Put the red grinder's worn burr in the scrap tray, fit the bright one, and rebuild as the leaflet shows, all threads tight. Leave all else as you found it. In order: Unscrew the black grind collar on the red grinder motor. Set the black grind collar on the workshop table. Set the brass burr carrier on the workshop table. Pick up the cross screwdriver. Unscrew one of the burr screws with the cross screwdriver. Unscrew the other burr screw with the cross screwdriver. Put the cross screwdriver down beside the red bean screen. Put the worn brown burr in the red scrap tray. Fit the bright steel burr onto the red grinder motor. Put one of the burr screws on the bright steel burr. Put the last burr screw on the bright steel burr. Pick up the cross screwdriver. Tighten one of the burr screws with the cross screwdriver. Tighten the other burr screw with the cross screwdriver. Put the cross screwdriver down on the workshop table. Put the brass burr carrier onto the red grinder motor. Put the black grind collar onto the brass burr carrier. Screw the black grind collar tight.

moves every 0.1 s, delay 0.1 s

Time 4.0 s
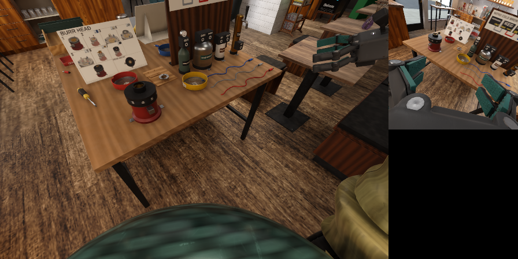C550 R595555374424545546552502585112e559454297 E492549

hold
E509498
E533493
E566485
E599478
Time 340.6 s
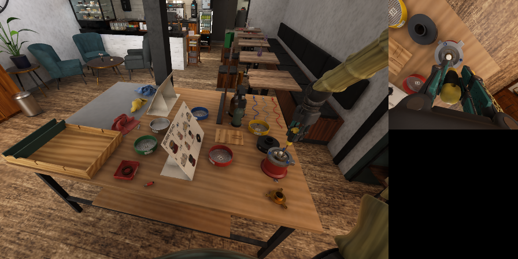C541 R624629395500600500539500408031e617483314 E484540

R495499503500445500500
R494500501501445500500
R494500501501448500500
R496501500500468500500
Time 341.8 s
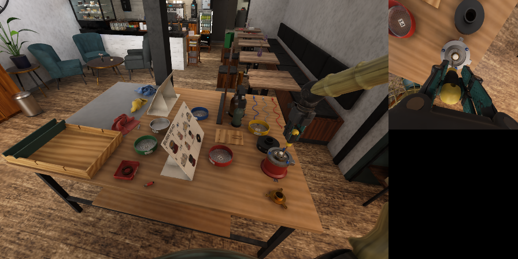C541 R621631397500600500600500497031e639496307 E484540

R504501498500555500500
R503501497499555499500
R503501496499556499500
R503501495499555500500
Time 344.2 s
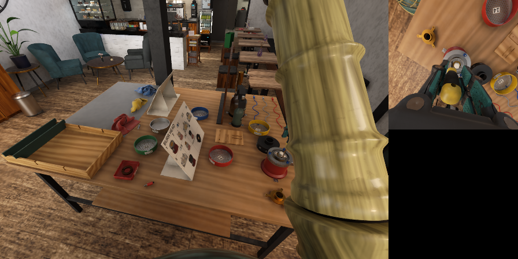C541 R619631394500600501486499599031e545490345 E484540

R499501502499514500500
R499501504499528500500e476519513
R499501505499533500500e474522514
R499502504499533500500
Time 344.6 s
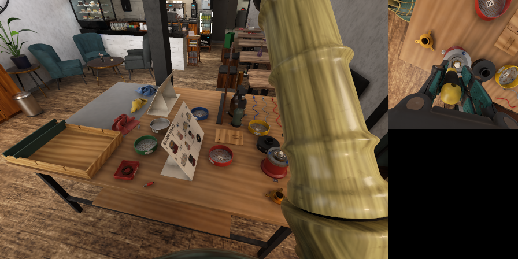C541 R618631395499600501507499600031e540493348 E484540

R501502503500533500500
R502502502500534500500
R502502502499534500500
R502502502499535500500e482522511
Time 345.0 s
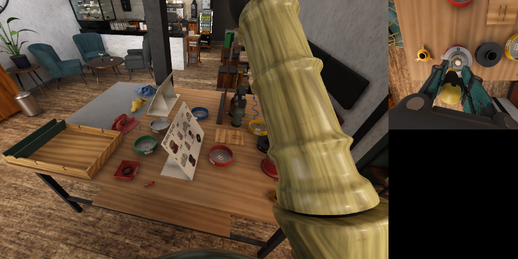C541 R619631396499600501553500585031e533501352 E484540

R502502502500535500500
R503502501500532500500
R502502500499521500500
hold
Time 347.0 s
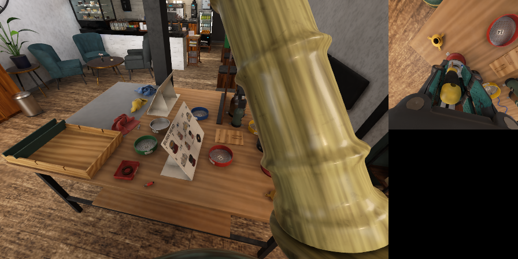C541 R596618385516599500458507590031e515482329 E484540

R467508484490455496500e492490482
R468510484489455496500
R469513484489455496500
R469514484489456496500
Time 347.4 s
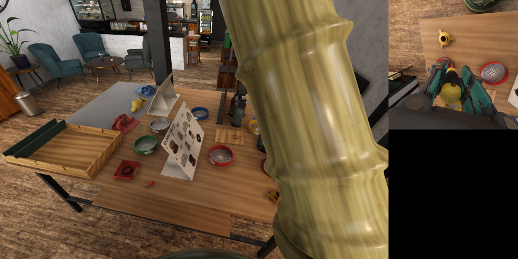C541 R584621379522597499415520549031e512476321 E484540

R468516485488456496500
R468518485486456496500
R469521485485457496500
R471524486485457496500
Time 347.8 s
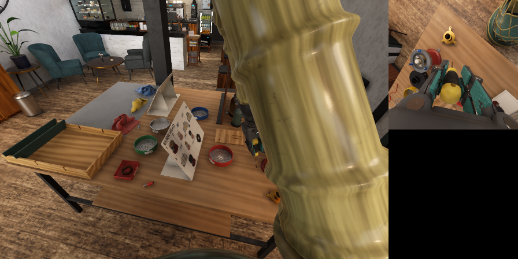C541 R570628373529596499406529480031e509475317 E484540

R472528486484457496500
R473532486484457497500
R476538488483458497500e488522520
R481542491483461497500e485529525
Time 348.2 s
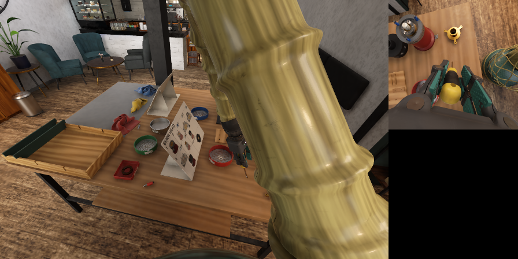C541 R556641365537593499448520417031e502481320 E484540

R488539494486469497500e485530523
R493531497491479498500e488526519
R497517498496489500500e493515511
Re497505503
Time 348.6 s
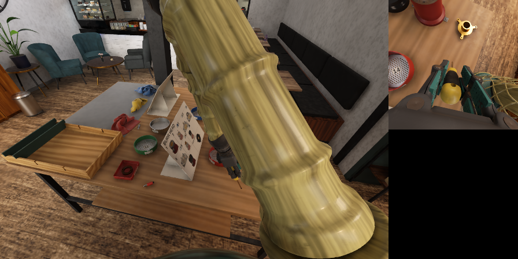C541 R551658362542591498493501400031e496494330 E484540

R500499499500500500500
hold
R500500500
hold
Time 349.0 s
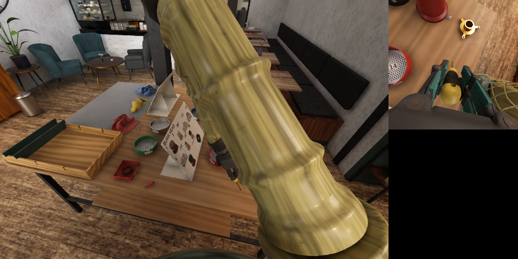C541 R550659362542591499497500400031e494495331 E484540

hold
hold
R501500500
hold
hold
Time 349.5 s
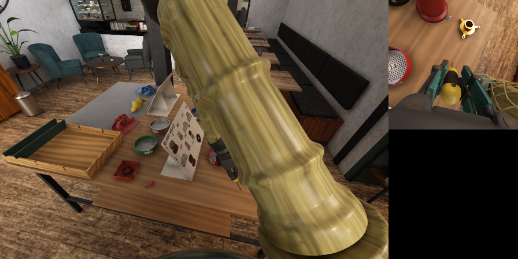C541 R551660362542591499496500400031e495496331 E484540

hold
R497507500500499502500
R492515500500499506500
R484520501500500512500
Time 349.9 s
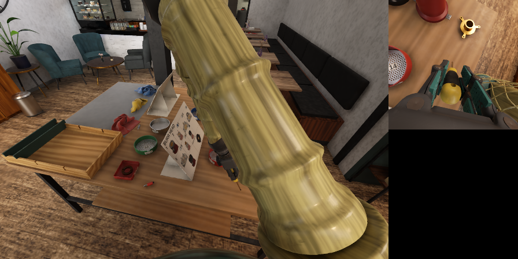C541 R550661363541591499497500400031e495496332 E484540

R477521501501500516500
R477523501501500517500
R479524501501500515500
R481523501500500513500
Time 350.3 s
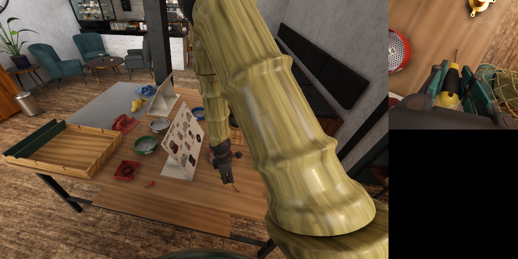C541 R542670363523597499497500400031e511496342 E484540

R484523501500500511500
R487522501501500508500
R490521500501500507500
R491520500500500506500
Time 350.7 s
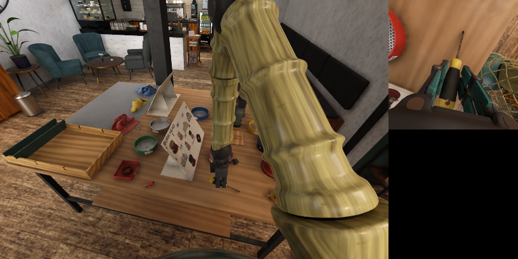C541 R535680363509600500497500400031e523503351 E484540

R493519500500500504500
R494519500500500503500
R495517500500500503500
R496516500
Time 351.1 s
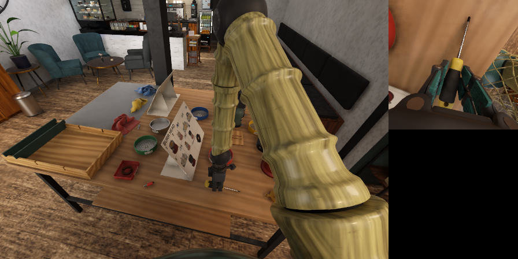C541 R532689363503600500497500400031e527510357 E484540

R497515500501500502500
R498513499
R499509500500500501500
hold
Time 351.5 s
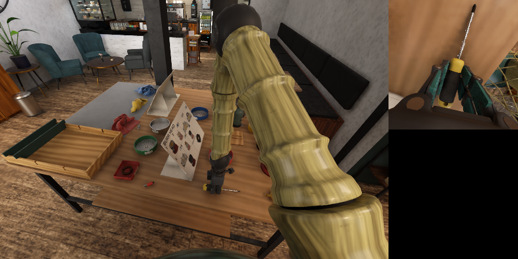C541 R530695363501600500497500400031e527517361 E484540

hold
R500500499
hold
R499500500500500501517
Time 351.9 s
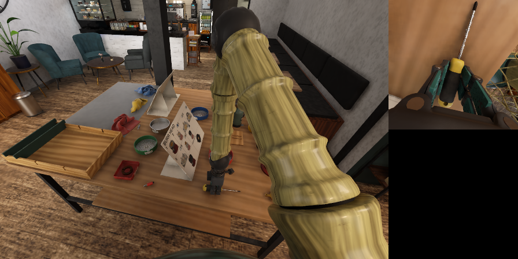C541 R530696363501600500497500400031e527518361 E484540

R499500500
hold
hold
hold
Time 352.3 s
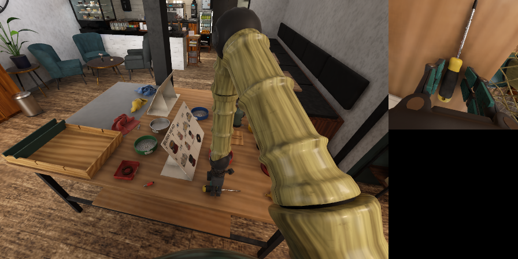C541 R530696363500600500497500400048e527518361 E484540

hold
R500488500
R503476500500497500500
R513470502501483499500
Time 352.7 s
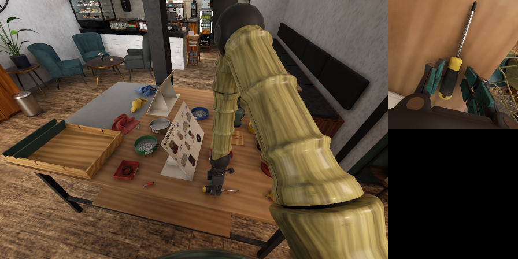C541 R530693363500600500498500400048e528516360 E484540

R527472504502468499500
R542478505503462498500
R553485506504463496500
R557489503506467494500
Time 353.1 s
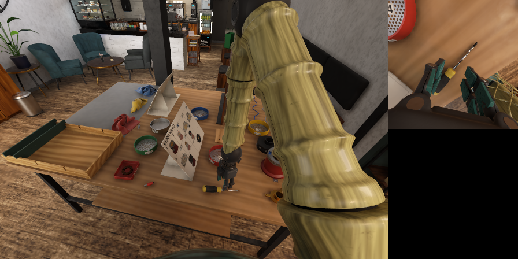C541 R544682365501600504543503410048e536505356 E484540

R557491500508471493500e476503498
R557493496509475492500e460516502
R558495495510479491500e447531506
R558496492511482490500e443547511
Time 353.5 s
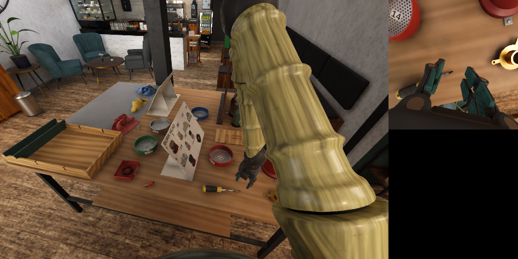C541 R570678365506598517576506436048e530506355 E484540

R558497489513484489500e450560517
R556498487516487488500e464573521
R554501485518490487500e480578525
R549504485520493487500
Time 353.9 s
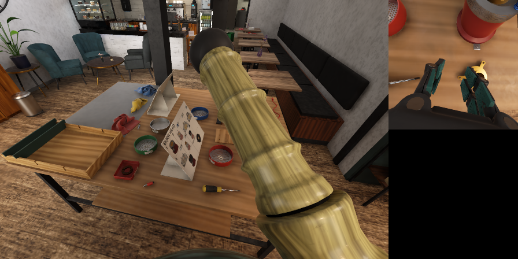C541 R594677360515591538590504456048e513528362 E484540

R542505485521495487500
R530507488519497489500
R516507493515499492500
R506505497509500495500
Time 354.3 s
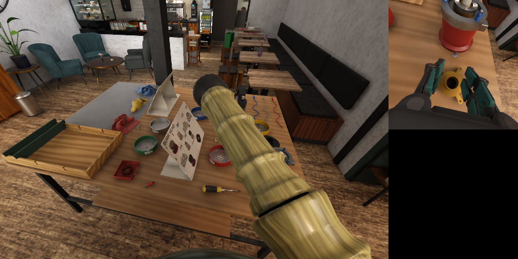C541 R609679355523577560593501463048e515560371 E484540

hold
hold
hold
R502507501500500500510
